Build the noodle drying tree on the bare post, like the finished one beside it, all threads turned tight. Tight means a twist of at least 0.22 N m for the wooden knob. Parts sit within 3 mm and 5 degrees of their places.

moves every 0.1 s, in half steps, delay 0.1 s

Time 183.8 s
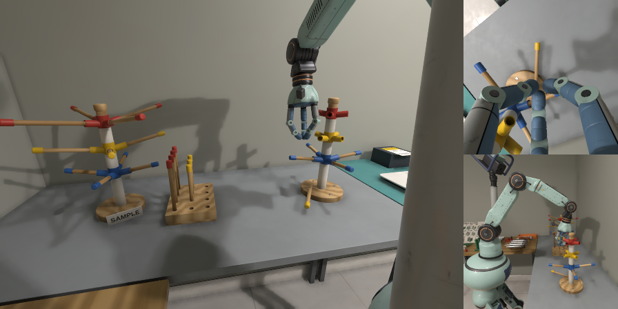C519 R557541409504597477438520576005t500488647i511505646m492501647e569438347

hold
hold
hold
hold
hold
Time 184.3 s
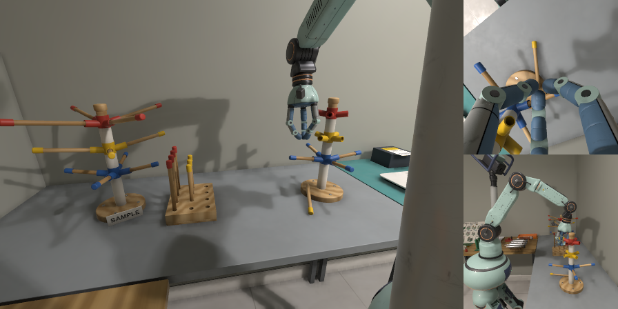C519 R557541409504597477438520576006t500488647i511505646m491501647e569438347

Rt500497501i503502501m497501501
Rt500480506i517510506m482511506
Rt500456507i539523507m460526507
Rt500441500i551530501m446535501
Rt500454496i545527495m453530495
Rt500470492m471518492
hold
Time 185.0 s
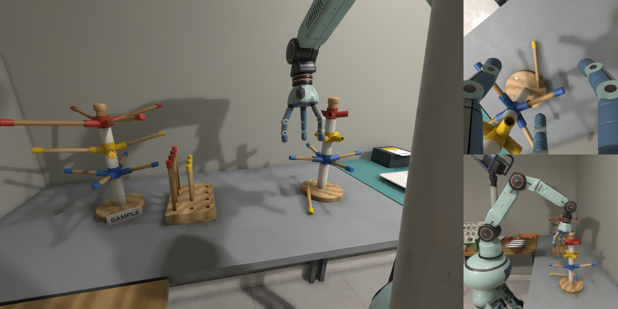C519 R557541409504597477438520576130t500427650i563536650m437536651e569438347

hold
hold
hold
hold
R501518490498492500500t500513501i490494500m511494500
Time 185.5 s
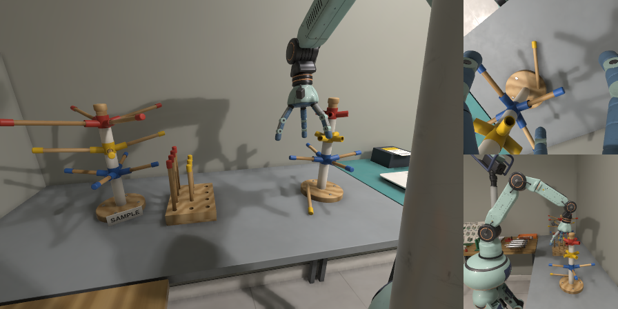C519 R557541409504597477438520576142t500418646i571541647m429540647e569438347

R501536476498482502500t500514500
R506554460498474506500t500512500i491495499m510495500
R515566451500468508500t500507500i492496499m509495500
R523580449502468508500t500505500i491495500m510494500
R525590453504472508500t500505500i490494500m510494500
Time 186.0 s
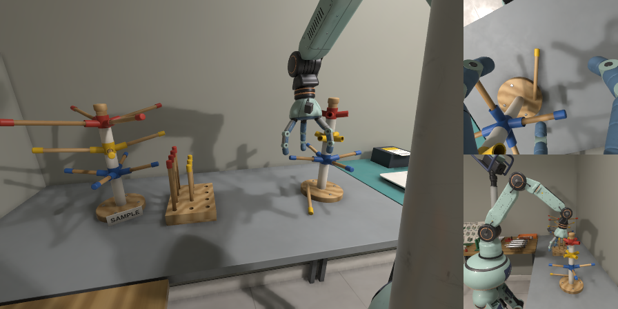C519 R560555399504597477422518560116t500434647i557533647m444533647e569438347

R520602467506470508500t500505500i490494500m509494500
R513606485508466508500t500507500i490494500m510494500
R507588510514464509500t500508500i490494500m510494500
R506562532520468507500t500508500i490494498m510494497
R508538544522474507500t500508500i490494494m510494492
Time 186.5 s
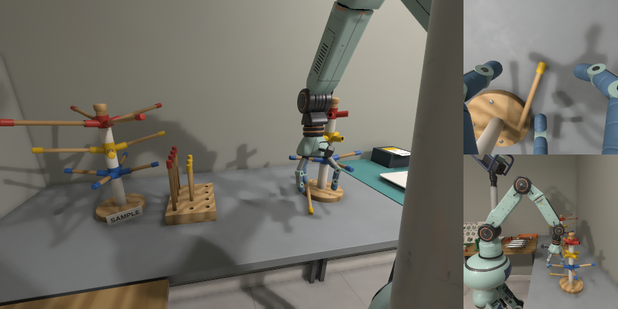C519 R564580396502599486406507535086t500444647i543525647m458524647e569446356

R510524547522482505500t500508500i490494490m510494489
R506522530514492503500t500508500i489494488m511494489
R501526512t500511494i490494491m510495493
R500518502502500500500t500512490i490495495m510495496
Rt500512488i491495498m508496498
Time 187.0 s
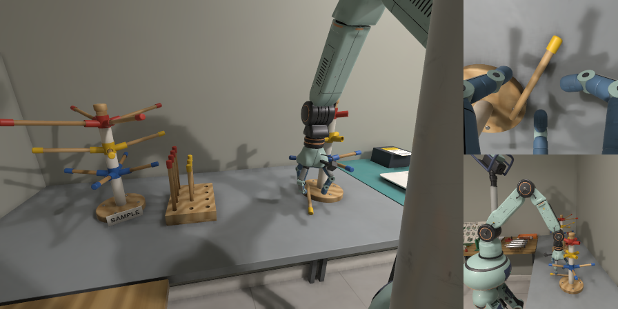C519 R565588404500600498403500524052t500458644i526515633m475515634e570450360

R500500500t500512491i495497500
Rt500509495i496497500m504497500
Rt500507498i496498500m503498500
Rt500505499i497498500
Rt500505500
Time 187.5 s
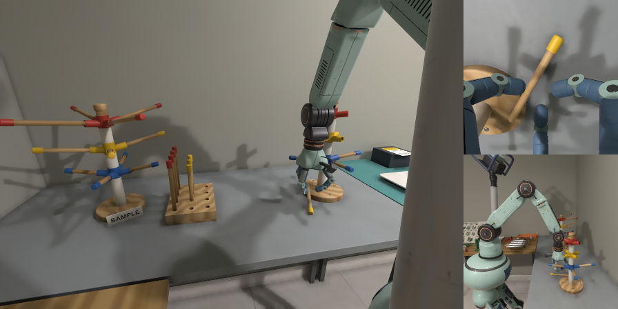C519 R565588404500600499403500524029t500474633i518510633m482510633e570450360

Rt500507500
Rt500503499i497499498m503498498
Rt500502500i499500500m501500500
Rt500501499i497499499m503498499
R500502500t500502500i501500501m499501501
R500516500
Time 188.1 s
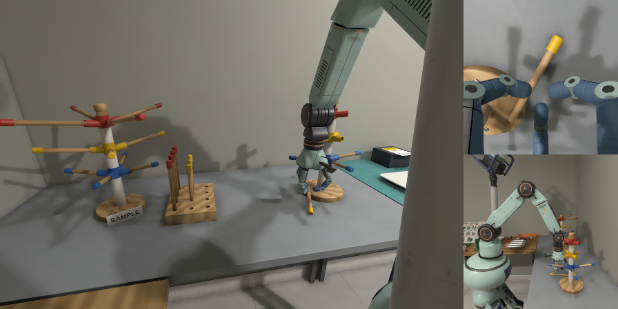C519 R565588404500600499403500524020t500480632i515509632m485509632e570450360

R502534498
R502544498500500502500
R500542498
R500528498
hold
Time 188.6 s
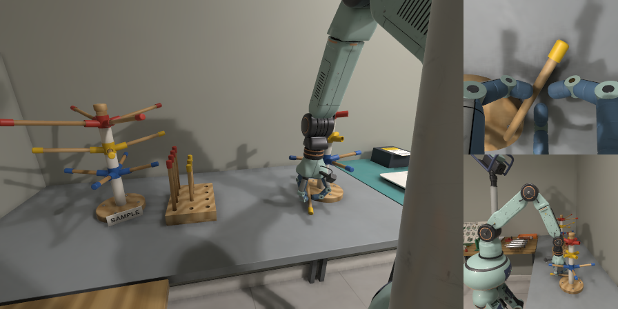C519 R565598403499600498403499524021t500481632i516509633m484510632e570456366

hold
hold
R500502500
R500506500
R500508500
R500508500498500500500
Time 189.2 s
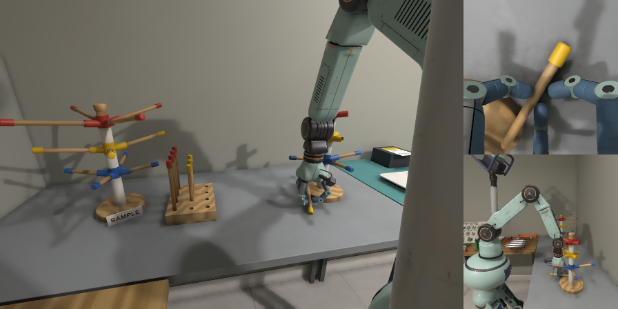C519 R565599403499600499403499524021t500481632i516509633m484510632e570457366

R500506500
hold
hold
Rt500503500i497498500m503498500
Rt500504500i496498500m504497500
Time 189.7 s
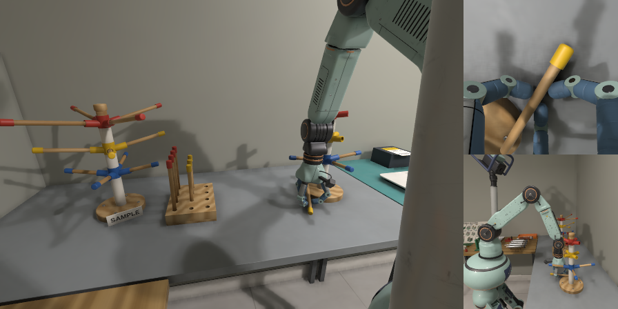C519 R565600403499600498403500524021t500481632i516509633m484510632e570458367

Rt500504500i495498500
Rt500499500i499499499m500499499
Rt500502498i498498497m502498497
Ri497497497m504497497
Rt500504498
